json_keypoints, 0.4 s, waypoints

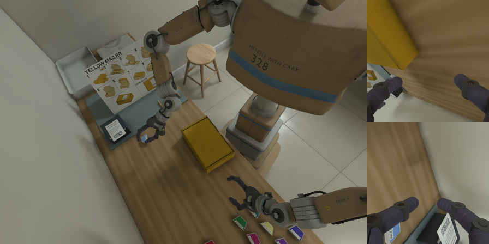R 535 -356 145, 79 -23 -57, 41 -48 77, 24, tips 0 -21 146, 0 20 147. L 461 93 112, 5 -70 -71, 62 58 -53, 69, tips 0 43 146, 0 -42 146. Base. Camera 618 88 950, -30 -38 -88, -64 76 -11
{"right": {"points": [440.4, -328.4, 213.5, 526.1, -346.0, 128.4, 544.3, -367.0, 162.4], "thumb": [0.0, -20.5, 145.8], "index": [0.0, 20.0, 146.6]}, "left": {"points": [455.6, 178.0, 196.8, 488.5, 119.2, 87.9, 433.5, 67.8, 135.5], "thumb": [0.0, 43.3, 146.1], "index": [0.0, -42.3, 146.5]}, "base": [0.0, 0.0, 0.000]}

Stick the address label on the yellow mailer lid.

{"right": {"points": [486.0, -396.5, 211.9, 571.3, -438.8, 135.8, 572.3, -469.9, 166.8], "index": [0.0, 20.1, 146.5]}, "left": {"points": [455.6, 178.2, 196.7, 488.5, 119.3, 87.9, 433.4, 67.9, 135.6], "thumb": [0.0, 43.4, 146.2], "index": [0.0, -41.9, 146.5]}, "base": [0.0, 0.1, 0.000]}
